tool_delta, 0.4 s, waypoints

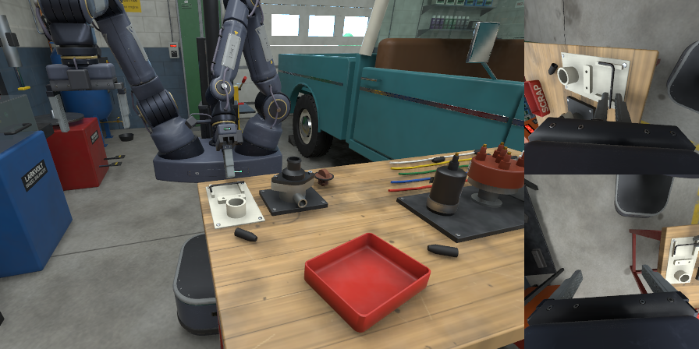R -360 150 598, 0 100 0, 96 0 27, 110. L -87 306 688, 14 86 -48, -24 50 83, 12. Base. Camera 1187, 0 41 91, 100 0 0

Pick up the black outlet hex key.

R500500500 L499499522500500499500 B500500500
